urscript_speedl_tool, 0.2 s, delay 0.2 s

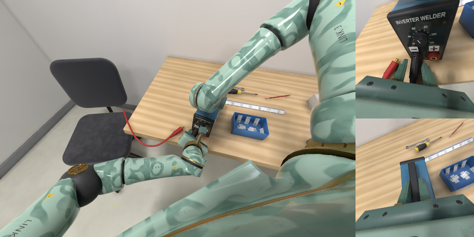R 151 399 411, 34 67 65, 88 0 -47, 20. L 72 523 307, 13 57 81, 81 41 -42, 36. Camera 1406, 0 79 61, 100 0 0

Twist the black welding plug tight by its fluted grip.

speedl(in_tool([0.000, 0.000, 0.000, 0.00, 0.00, 0.00]), a=5) # right
rq_move(255) # right
speedl(in_tool([-0.001, 0.004, -0.001, -0.44, 0.01, -0.50]), a=5) # left
rq_move(171) # left
